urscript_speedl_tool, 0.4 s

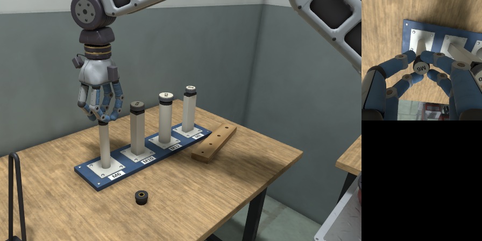R -179 328 681, 1 100 0, 55 0 84, 6, tips 19 -16 146, 18 6 143, -18 16 147, -18 -5 143. Base. Camera 1261, 2 44 90, 100 -6 0

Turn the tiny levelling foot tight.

speedl(in_tool([0.000, 0.001, -0.048, 0.01, 0.04, -0.02]), a=5)
rq_move(198)
set_thumb([0.000, -0.014, 0.000])
set_index([0.000, 0.005, -0.002])
set_middle([0.000, 0.016, 0.000])
set_ring([0.000, -0.006, -0.002])
set_base([0.000, 0.000, 0.000])
